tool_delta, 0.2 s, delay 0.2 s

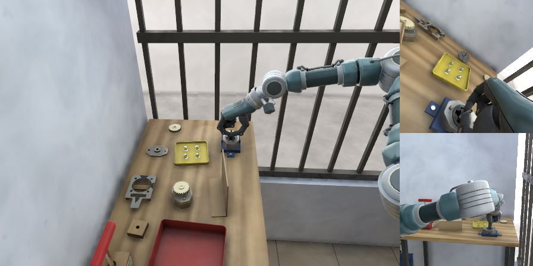R 84 581 752, -10 99 -2, -99 -10 11, 0, tips 18 35 106, 19 54 108, 6 45 63, -10 43 56, -22 42 51. Base. Camera 621, -2 60 80, 100 3 0

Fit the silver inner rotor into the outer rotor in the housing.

R499499507500500497501t501506497i501495498m500500500r500500500l500500500 B500500500
